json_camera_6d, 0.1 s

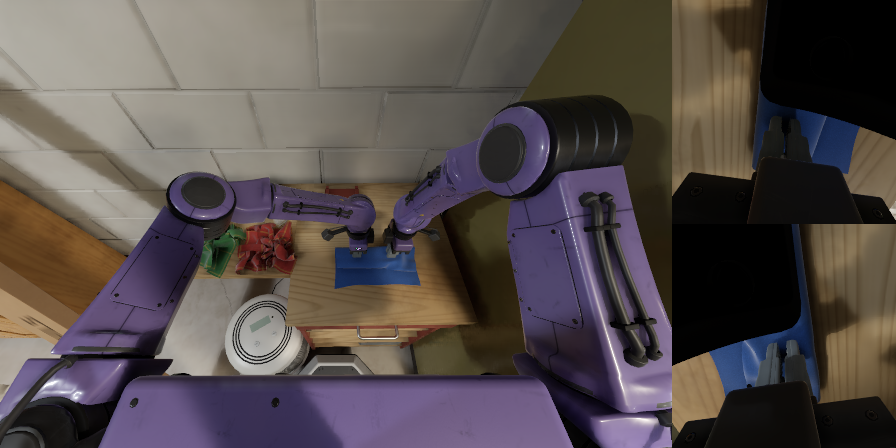R 180 92 729, -6 58 81, -1 -81 58, 8. L 68 91 728, 5 58 81, -1 81 -58, 7. Base. Head 0 54. Camera 1531, 0 -58 -81
{"right": {"position": [0.180, 0.092, 0.729], "rotation": [-0.998, -0.026, -0.050, -0.009, -0.812, 0.584], "gripper": 0.008}, "left": {"position": [0.068, 0.091, 0.728], "rotation": [0.999, -0.025, -0.046, -0.006, 0.815, -0.580], "gripper": 0.007}, "base": [0.000, 0.000, 0.000], "head": [-0.001, 0.949]}

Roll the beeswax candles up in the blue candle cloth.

{"right": {"position": [0.180, 0.102, 0.724], "rotation": [-0.998, -0.027, -0.053, -0.009, -0.810, 0.586], "gripper": 0.009}, "left": {"position": [0.067, 0.101, 0.723], "rotation": [0.999, -0.026, -0.045, -0.005, 0.814, -0.580], "gripper": 0.009}, "base": [0.000, 0.000, 0.000], "head": [-0.001, 0.946]}
